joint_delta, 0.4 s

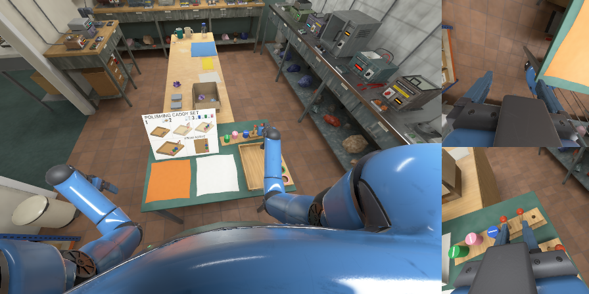R joints 19 10 90 5 -50 -6, 643 -399 145, 74 -20 -64, -26 -97 0, 29. L joints 40 15 100 0 -115 -40, 410 493 156, 0 0 -100, 0 -100 0, 94. Torso joints 836. Base. Head -12 57. Camera 100 -14 869, 53 -11 -84, -21 -98 0

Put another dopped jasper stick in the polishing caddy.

R458526453460524552500 B500500500
